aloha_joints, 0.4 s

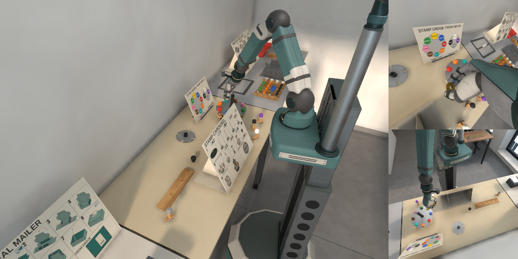R joints 47 32 117 10 32, 413 -339 253, 10 36 -93, 26 -91 -33, 19, tips 15 31 124, 24 64 125, 7 66 126. Torso joints 796. Base. Camera 232 1128 1139, 20 -77 -61, -97 -26 1
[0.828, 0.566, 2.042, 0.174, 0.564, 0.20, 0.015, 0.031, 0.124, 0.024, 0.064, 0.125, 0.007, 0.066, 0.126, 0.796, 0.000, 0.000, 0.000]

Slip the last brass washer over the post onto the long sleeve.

[0.987, 0.610, 1.945, -0.002, 0.003, 0.04, 0.015, 0.045, 0.120, 0.023, 0.058, 0.124, 0.006, 0.058, 0.123, 0.796, 0.000, 0.000, 0.000]
